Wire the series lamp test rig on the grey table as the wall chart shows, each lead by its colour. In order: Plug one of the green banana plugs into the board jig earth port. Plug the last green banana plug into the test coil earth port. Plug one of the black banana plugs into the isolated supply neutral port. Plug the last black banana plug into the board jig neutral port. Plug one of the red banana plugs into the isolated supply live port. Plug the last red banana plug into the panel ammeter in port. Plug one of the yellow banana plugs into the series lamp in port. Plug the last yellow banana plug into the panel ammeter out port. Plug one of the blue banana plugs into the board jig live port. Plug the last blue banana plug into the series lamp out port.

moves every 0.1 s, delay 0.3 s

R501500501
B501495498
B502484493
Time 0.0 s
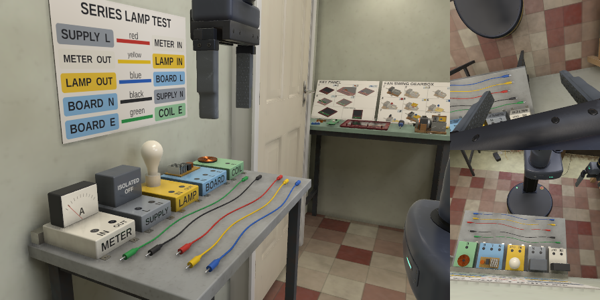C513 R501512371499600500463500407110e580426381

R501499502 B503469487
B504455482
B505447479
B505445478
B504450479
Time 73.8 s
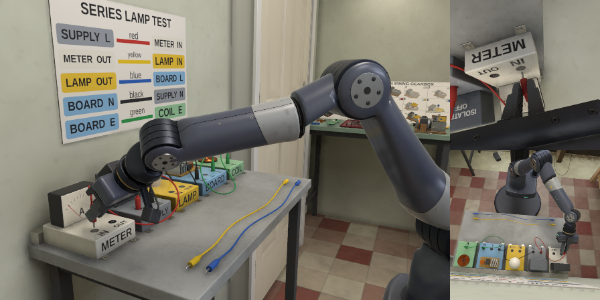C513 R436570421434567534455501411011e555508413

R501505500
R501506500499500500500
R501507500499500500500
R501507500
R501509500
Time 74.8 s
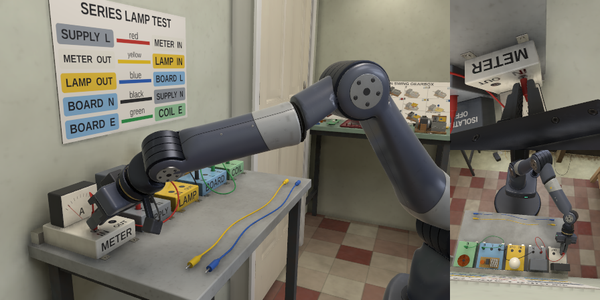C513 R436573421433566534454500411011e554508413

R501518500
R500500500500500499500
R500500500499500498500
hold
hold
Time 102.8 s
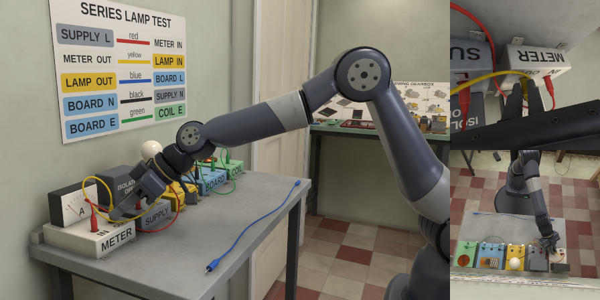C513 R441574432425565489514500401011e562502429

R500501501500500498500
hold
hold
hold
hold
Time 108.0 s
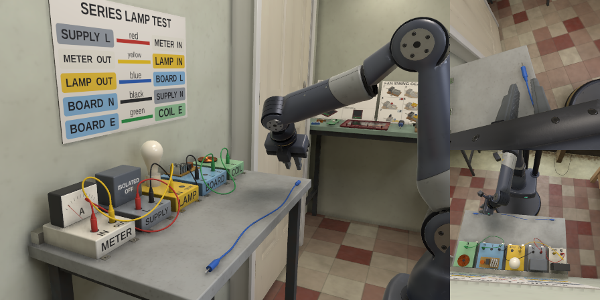C513 R551570515532574559589498454022e594489437

R510518520500499501500
R508519517
R506518511
R503516505
R501512502
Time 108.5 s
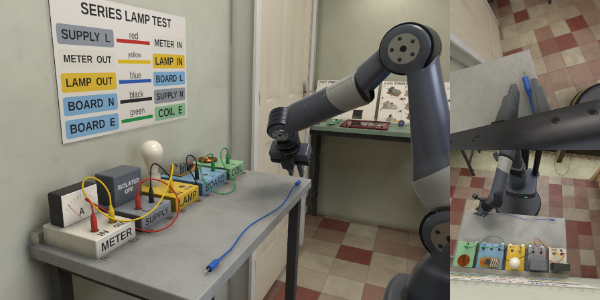C513 R556580525531574559589499454022e591490443

R500509500
R500504499
hold
R501502499500500501500
hold
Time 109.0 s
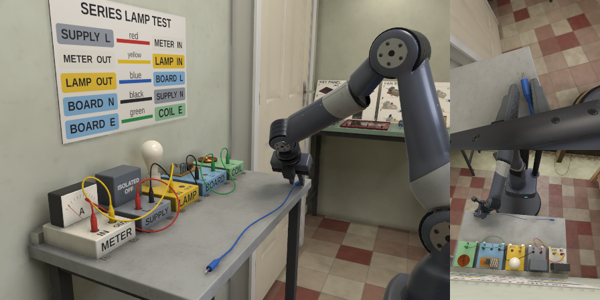C513 R556585526531574560589500454022e589492446

hold
R500501500499500499478
hold
hold
hold
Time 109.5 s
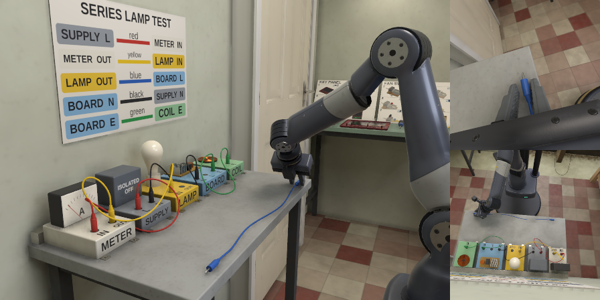C513 R556585526530574560589501454018e589492446

R502500499
R502491499499501501500
R499479497498503504500
R491471492495506509500
R484470487492509514500
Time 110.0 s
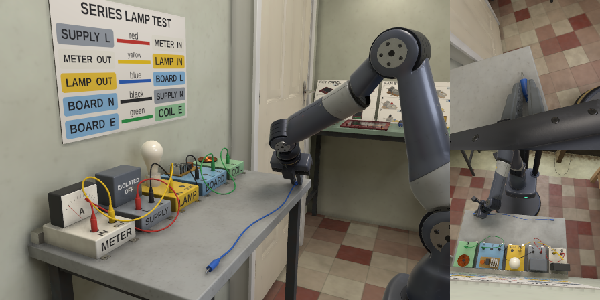C513 R556584526531574559589500454011e590491445

R479473483490512518500
R476478481489513520500
R474481480489513520500
R473482480489513520500
R472484479489513520500
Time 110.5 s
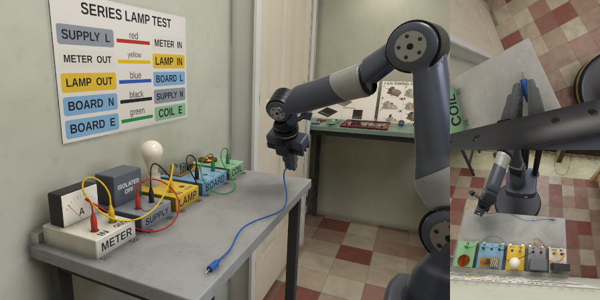C513 R547570519517589543577515438011e596489440

R470486479489513520500
R469489479489513520500
R468490480489513520500
R467493486489513520500
R466496494489513521500
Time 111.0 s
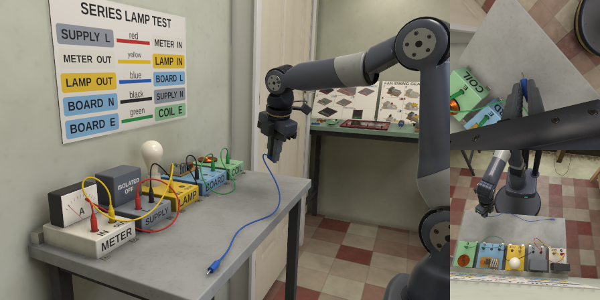C513 R531561507490597523550525417011e598488438

R466500504489513521500
R465501510490513520500
R465503513490513520500
R465504515489513521500
R466504516489513520500
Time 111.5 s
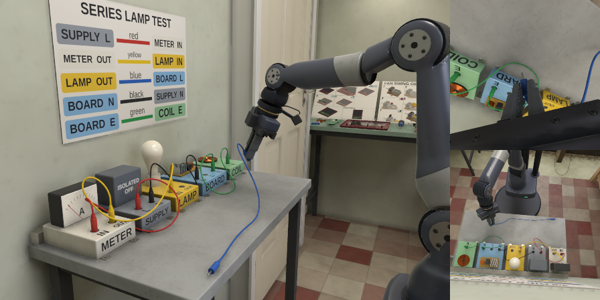C513 R510560506454588510516519403011e596489441

R466505516490512519500
R468509516493510516500
R471513515495508512500
R477514511497504507500
R484512508499502503500
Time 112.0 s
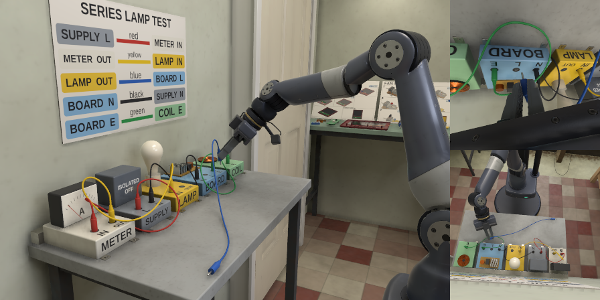C513 R493562514430571508492504400011e588494451

R493507504
R499502501500500500500
hold
hold
hold
